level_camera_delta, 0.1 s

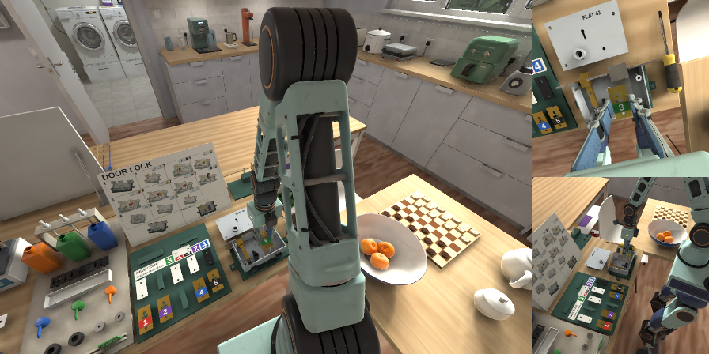R -5 672 401, -1 100 -1, 88 1 48, 35. Base. Camera 771, 0 69 73, 100 0 0

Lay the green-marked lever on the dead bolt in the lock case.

R509508506500500499465
